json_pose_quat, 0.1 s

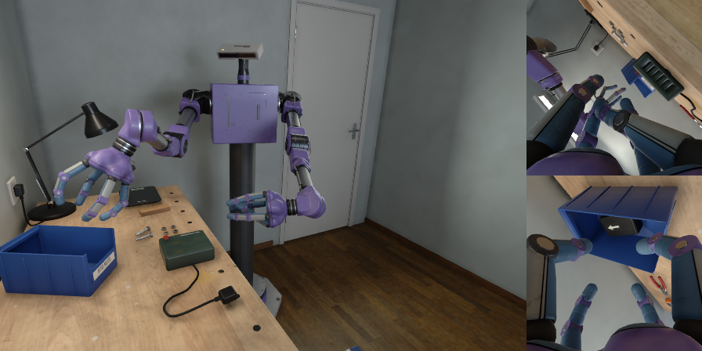R 810 -561 207, 26 -56 -79, 90 44 -2, 95, tips 0 -58 179, 57 0 178, 0 57 179, -57 0 179. L 687 -129 103, -20 -97 -13, 4 13 -99, 0, tips 0 -29 160, 32 -5 189, -1 -37 191, -32 -4 189. Camera 1644 -257 545, -93 22 -30, 22 98 3
{"right": {"position": [0.810, -0.561, 0.207], "rotation": [0.270, 0.501, 0.803, -0.178], "gripper": 0.095, "thumb": [0.000, -0.058, 0.179], "index": [0.057, 0.000, 0.178], "middle": [0.000, 0.057, 0.179], "ring": [-0.057, 0.000, 0.179]}, "left": {"position": [0.687, -0.129, 0.103], "rotation": [0.062, -0.083, -0.748, 0.656], "gripper": 0.000, "thumb": [0.000, -0.029, 0.160], "index": [0.032, -0.005, 0.189], "middle": [-0.001, -0.037, 0.191], "ring": [-0.032, -0.004, 0.189]}}

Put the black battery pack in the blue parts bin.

{"right": {"position": [0.809, -0.556, 0.208], "rotation": [0.269, 0.501, 0.803, -0.179], "thumb": [0.000, -0.057, 0.179], "index": [0.058, 0.000, 0.178], "middle": [0.000, 0.058, 0.179], "ring": [-0.057, 0.000, 0.178]}, "left": {"thumb": [0.000, -0.029, 0.159], "index": [0.031, -0.006, 0.189], "middle": [-0.001, -0.032, 0.190]}}
